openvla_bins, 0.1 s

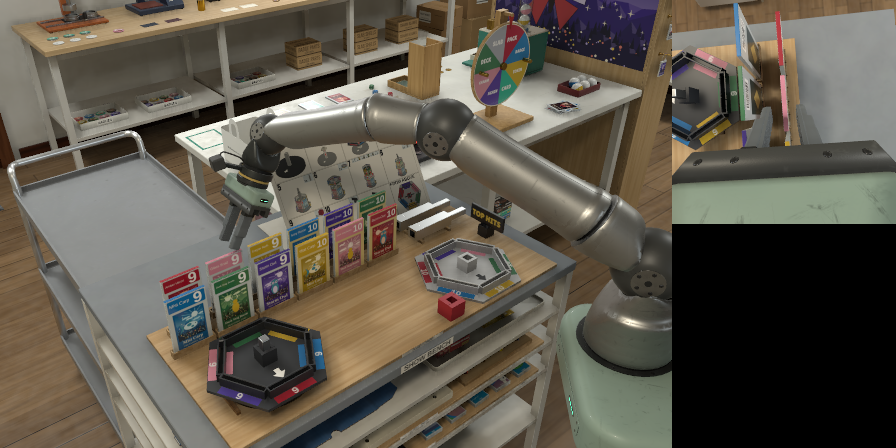R -209 30 1290, -37 90 21, -60 -41 69, 30. Base. Camera 1741, -2 -85 -53

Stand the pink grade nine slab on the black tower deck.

128 128 128 128 128 128 69 128 128 128
